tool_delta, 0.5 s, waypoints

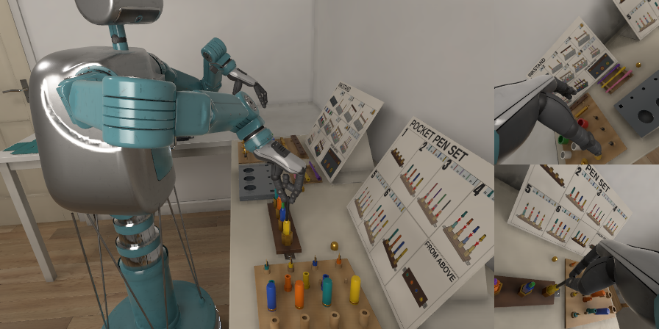R 70 362 628, 0 100 0, 89 0 -46, 0, tips 16 37 124, 17 53 126, 6 45 63. L -14 267 1147, 0 100 0, -100 0 -3, 96, tips 15 12 123, 21 -106 124, 4 -106 125. Base. Camera 492, -3 40 92, 100 7 0

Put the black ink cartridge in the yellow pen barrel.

R500496538t502512496i502488496m500500500 L500500500 B500500500
